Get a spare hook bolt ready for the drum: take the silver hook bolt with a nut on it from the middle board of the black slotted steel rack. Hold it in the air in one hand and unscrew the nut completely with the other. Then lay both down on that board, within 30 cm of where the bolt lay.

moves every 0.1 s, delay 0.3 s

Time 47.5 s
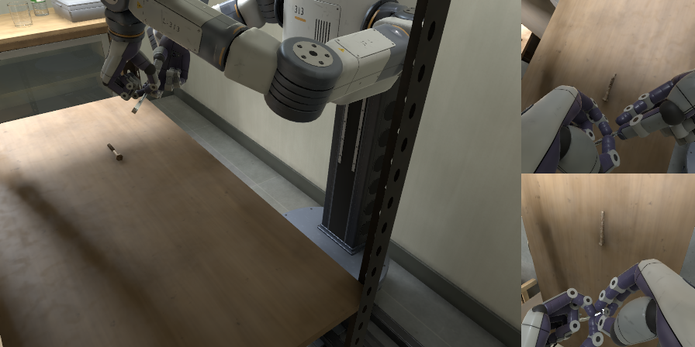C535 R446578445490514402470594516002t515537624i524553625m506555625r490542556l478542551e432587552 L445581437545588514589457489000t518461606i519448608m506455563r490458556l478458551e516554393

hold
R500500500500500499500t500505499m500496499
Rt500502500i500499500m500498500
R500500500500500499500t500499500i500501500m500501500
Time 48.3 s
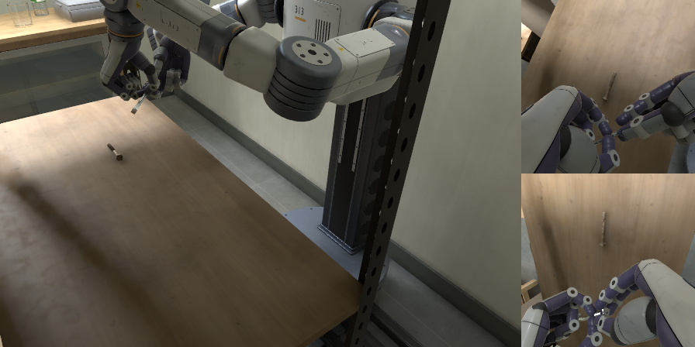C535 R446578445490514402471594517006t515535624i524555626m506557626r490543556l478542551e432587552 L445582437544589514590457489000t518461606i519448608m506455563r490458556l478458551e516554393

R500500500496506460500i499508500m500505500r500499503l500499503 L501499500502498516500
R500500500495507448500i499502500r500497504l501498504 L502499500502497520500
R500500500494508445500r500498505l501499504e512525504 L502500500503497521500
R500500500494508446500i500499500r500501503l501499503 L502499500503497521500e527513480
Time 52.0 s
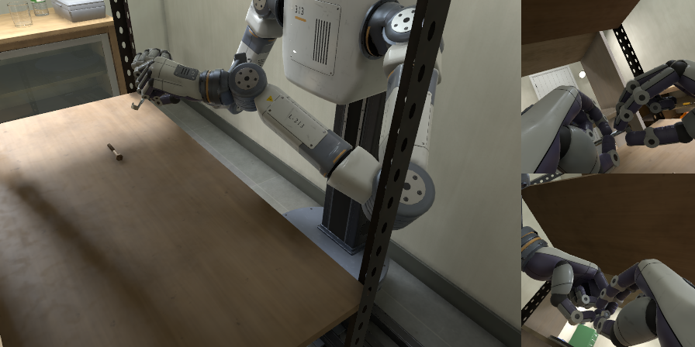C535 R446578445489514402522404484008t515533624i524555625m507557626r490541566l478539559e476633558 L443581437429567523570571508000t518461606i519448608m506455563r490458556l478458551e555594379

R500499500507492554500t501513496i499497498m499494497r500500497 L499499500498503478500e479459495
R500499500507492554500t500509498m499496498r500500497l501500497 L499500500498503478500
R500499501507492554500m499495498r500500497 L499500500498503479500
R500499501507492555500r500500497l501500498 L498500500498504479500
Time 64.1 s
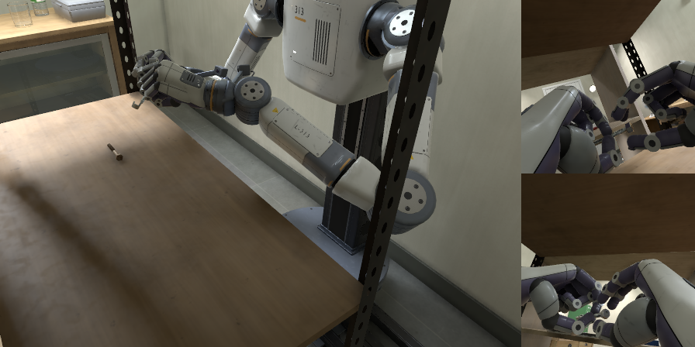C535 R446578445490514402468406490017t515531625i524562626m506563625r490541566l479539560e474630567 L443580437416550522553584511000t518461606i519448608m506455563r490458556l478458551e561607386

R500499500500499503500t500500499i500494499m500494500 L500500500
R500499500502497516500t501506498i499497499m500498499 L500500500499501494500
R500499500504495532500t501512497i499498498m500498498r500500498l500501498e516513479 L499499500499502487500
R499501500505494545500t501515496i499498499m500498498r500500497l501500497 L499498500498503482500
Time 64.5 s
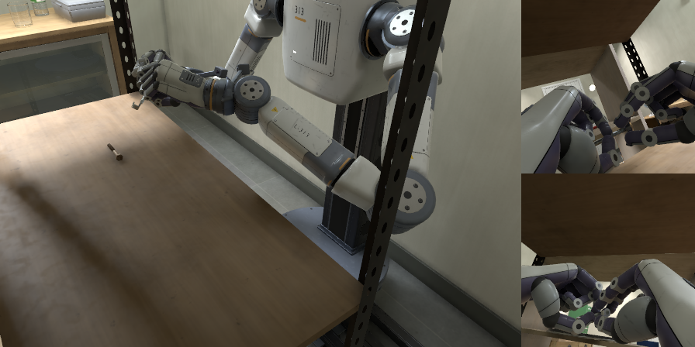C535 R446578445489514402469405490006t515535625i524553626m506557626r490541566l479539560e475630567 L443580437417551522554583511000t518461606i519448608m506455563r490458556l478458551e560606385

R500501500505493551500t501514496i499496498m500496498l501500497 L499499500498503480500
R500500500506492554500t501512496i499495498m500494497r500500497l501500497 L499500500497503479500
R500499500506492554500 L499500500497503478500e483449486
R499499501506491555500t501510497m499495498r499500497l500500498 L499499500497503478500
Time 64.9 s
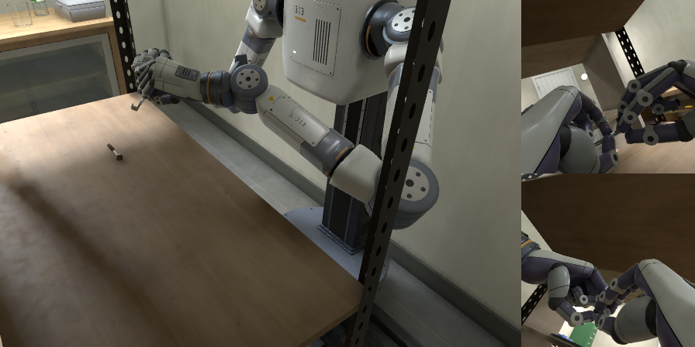C535 R446578445490514402505401485003t515537625i524552625m506558626r490541564l479539558e479634560 L443580437425562523565575509000t518461606i519448608m506455563r490458556l478458551e557596380

R500499501506491555500t501511496m499495498r499500497l500500498 L499499500498503478500
R500499501507492555500t501510497l500500498 L498500500498503478500
R500499500506492555500t501508497i498496498m500497498r500501497l500501498 L498500500498503478500
R500499501506492554500 L498500500497503479500
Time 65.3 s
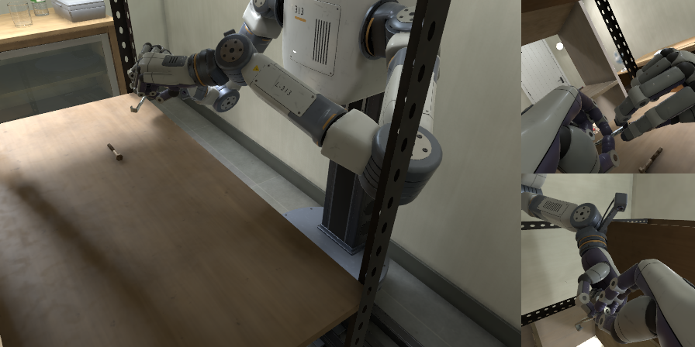C535 R446578445490514401577438483002t515538625i524552625m506557625r490540560l479539554e462625555 L444581437449583523586551503000t517461606i519448607m506455563r490458556l478458551e549574374

R500500501507492553500t501509497l500501499 L499500500497503479500
R501499501507492554500t501510497m500496498r500501499l500501499e470466496 L499500500497503479500
R501499501506492554500t501511496i499494498 L498500500498503479500t503488495
R500499501506492554500m500495498r500501499l500501499 L498500500498503479500
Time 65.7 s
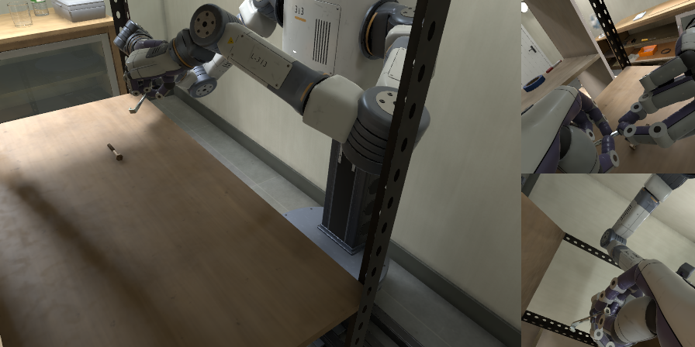C535 R446578445490513401599499489002t515538624i524553625m506557625r490541557l479540552e450615555 L444581437473594522596528499000t517461606i519449607m506455563r490458556l478458551e543565375

R500500500506492554500r500501499 L498500500498503478500
R501500501507492554500t500510497 L498500500498503479500
R501500501506493554500 L498501500497503479500
R501499500506493554500 L499501500497503479500
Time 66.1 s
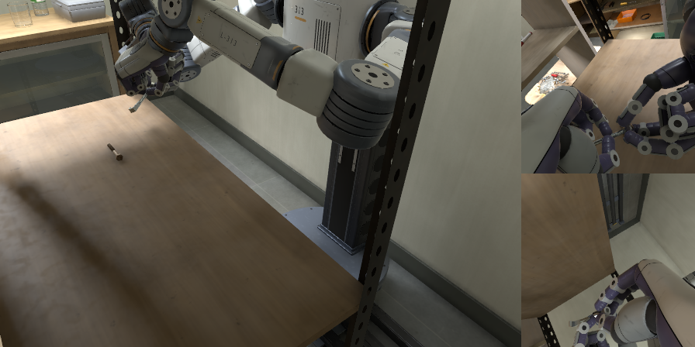C535 R446578446490514401568573503001t515539624i524553625m506557625r490542556l478542551e438599554 L445581437505598520600496494000t518461607i519449607m506455563r490458556l478458551e531555381

R501500500506493554500 L498500500497503479500
R501500500505494544500 L499500501498503483500
R501500501503497524500
R500500500501499507500
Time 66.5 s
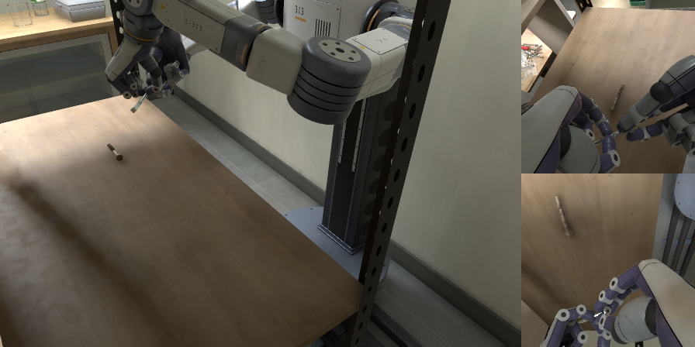C535 R446578446490514401501599514001t514539624i524552625m506557625r490543556l478542551e433590552 L445582437534593516594468490000t518461607i519449607m506455563r490458556l478458551e520550389

Rt502508498i498496499m500495498
R500500499t502506498m500496498 L500500499
R500500500t502507498
Ri499496498
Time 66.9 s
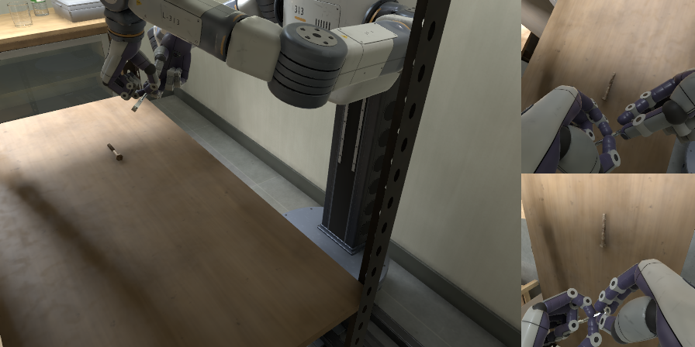C535 R446578446490514402470594517001t514539624i524552625m506557625r490543556l478542551e432588551 L446581437544589514590457489000t518461607i519449607m506455563r490458556l478458551e517549392

Rt501504499i500498499m500498499
R500500500500500499500t500501500i500501500m500500501
Rt500498500i500502500m500502500
R500500500500500499500t500496500i500504500m500504500
R500500500500500499500t500490499i500512500m500510499r500499502l500499501
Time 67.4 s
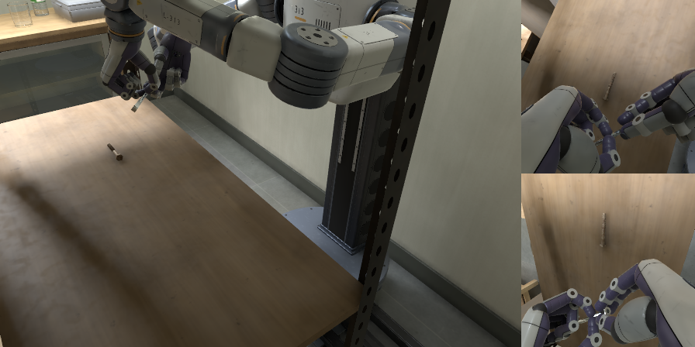C535 R446578446490514402471594517003t514538624i524553625m506558625r490543556l478542551e432588551 L445581437544589514590457489000t518461607i519449607m506455563r490458556l478458551e518549391

Rt501491500i500515500m500511499r500498506l501497503
R500500500499502488500i500509500m500505500r500499505l500499504 L500500500501499505500
R500500500497505469500t501498500i500502500m500499500r500499503l500499503 L501500500502498512500e516503485
R500500500495507452500r500500502l500501504 L501499499502497518500
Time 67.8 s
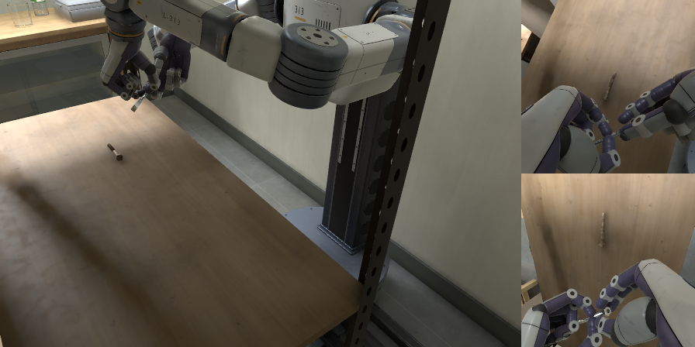C535 R446578446490514402472594517013t514533624i524558625m506563625r490542556l478542551e432588551 L445581437544589514590457489000t518461607i519449607m506455563r490458556l478458551e518549391

R501500499494507446500m500498500r500500502l501499504 L502499499502497521500
R500500500494507445500r500500502l501499504 L502499500503497522500
R500500500494508445500r500500502 L502500500503497522500
R500500500494508446500r500500502 L501500500503497521500
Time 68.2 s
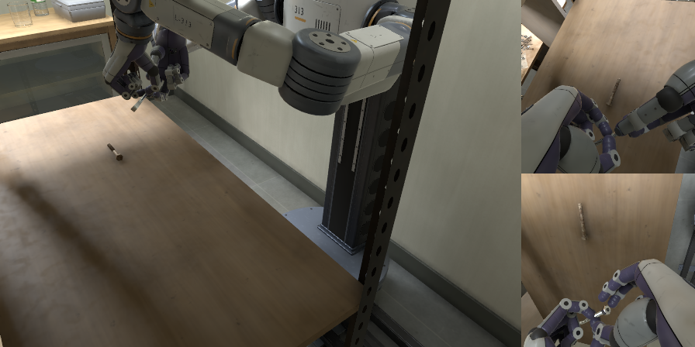C535 R446578446489515402507599514025t515527624i524567625m506567625r490540562l478540556e433591552 L445582437532593516595470490000t518461607i519449607m506455563r490458556l478458551e523550387

R500500500493508446500r500500502 L501500500502497521500
R500501500493508445500e526536503 L501500500502497521500
R500501500494508445500 L502500500503497521500
R500501500494508445500 L502500500503497522500
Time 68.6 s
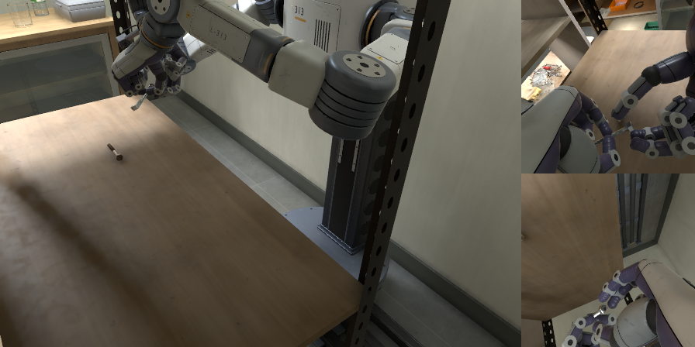C535 R446578446490515402579562501024t515527624i524566625m506566625r490541565l479539560e441604555 L444581437499598520600502494000t518461607i519449607m506455563r490458556l478458551e535557378

R500500499493508446500 L502500499503497522500
R500501500493508446500e541537501 L502500500502497521500
R501501500493508446500 L501501500502497521500
R501501500494508446500 L501501500503497521500
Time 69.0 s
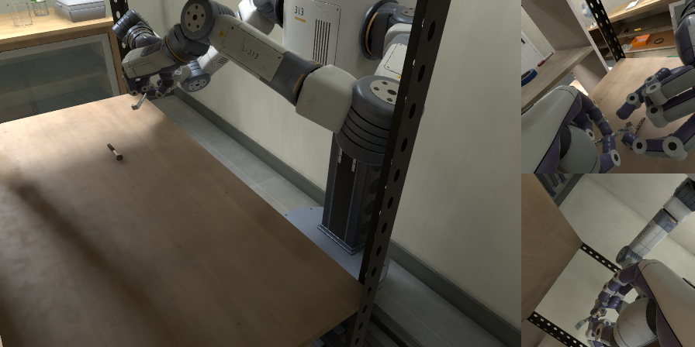C535 R446578446490515402599492489024t515527624i524566625m506566625r490540566l479539560e452617556 L444581437471593522595530499000t518461607i519449607m506455563r490458556l478458551e545566374

R501500499494508446500 L502501500503497521500
R501500499494508446500 L502501500502497521500
R501500500493508446500e540518508 L501501500502497522500
R501500500494508448500 L501501500502497521500
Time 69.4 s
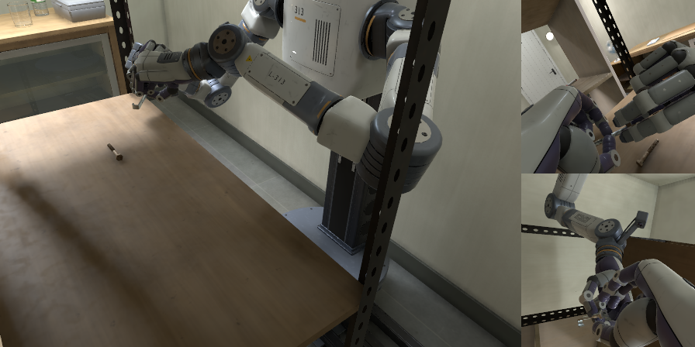C535 R446578446490515402573433483024t515527624i524566625m506566625r490540566l479539560e465627557 L443581437448582523585553503000t518461607i519449607m506455563r490458556l478458551e551575374

R501500500494508451500 L501501500503497520500
R501499500495507457500 L500501500502497517500
R501500501497504473500 L499502500501498511500
R500500500499502489500
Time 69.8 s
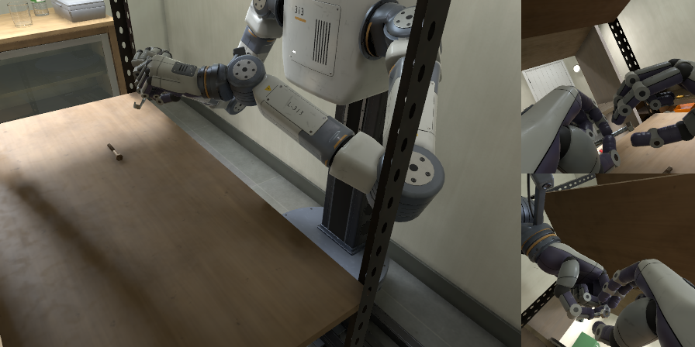C535 R446578446490514401508401485024t515527624i524566625m506566625r490540566l479539560e478634560 L443580437426564523567574508000t518461607i519449607m506455563r490458556l478458551e557593378

hold
hold
R500500500500500502500i500499500
R499500501501499508500t500504500i500495500m500496500 L500500500
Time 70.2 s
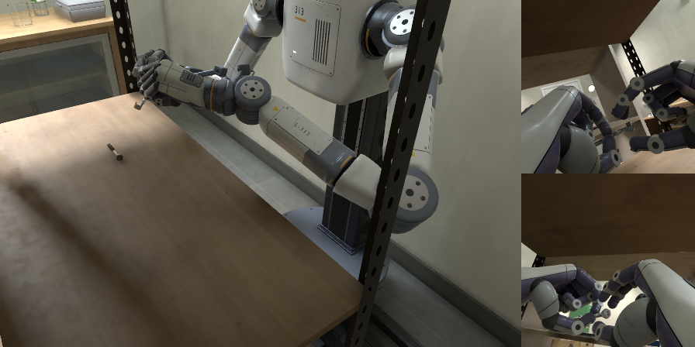C535 R446578446490514401468406490024t515527624i524566625m506566625r490540566l479539560e474629568 L443580437417551522554584511000t518461607i519449607m506455563r490458556l478458551e561605384

R499500501501498514500i500495500
R499500500501498512500t500504500i500495500m500496500
R499501500501499507500t500503500i500495500m500496500 L500500500500500499500
Rt500503500i500495500m500496500
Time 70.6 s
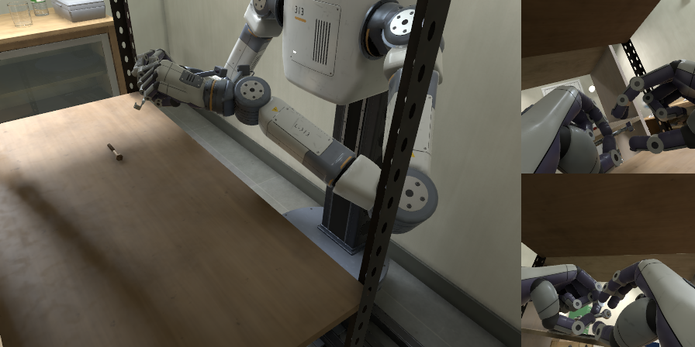C535 R446578446490514402474404489020t515529624i524563626m506564625r490540566l479539560e476631566 L443580437417551522554584511000t518461607i519449607m506455563r490458556l478458551e560605384

R500500500500500504500t500503500i500494500m500495500 L500500500500500498500
R500500500502497519500t500504500i500494500m500495500e511509482 L499499500499501492500e494476486
R500500499504495537500t500504500i500494499m500495500 L499498500499502485500t501487494
R499500500506493549500t500501500i500498500m500500499 L499498500498503480500
